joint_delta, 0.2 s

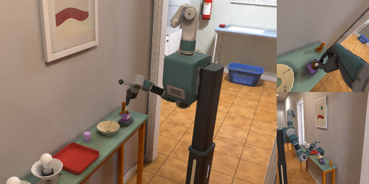R joints 18 18 -39 114 -11 -103 85, 499 -83 952, 15 15 -98, 69 -72 0, 4, tips 15 33 124, 16 59 125, 6 45 63, -10 43 56, -22 42 51. Torso joints 824. Base. Camera -619 1263 1787, 56 -73 -40, -78 -62 4

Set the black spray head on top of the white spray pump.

R500497502497504501500496t501512497i502489496m500500500r500500500l500500500 B500500500
